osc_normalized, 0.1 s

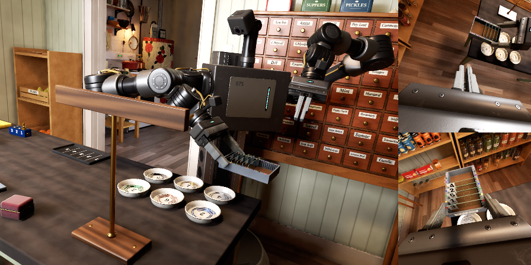R 563 -263 134, 60 53 -60, 65 -76 -2, 86. L 508 -34 241, 36 -42 -83, -68 -73 8, 6. Camera 1209 -581 378, -92 31 -25, 30 95 10

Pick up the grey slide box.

[-0.014, 0.130, 0.045, 0.002, -0.009, 0.083, -0.38, 0.058, -0.089, -0.016, 0.057, 0.027, 0.041, 0.86]
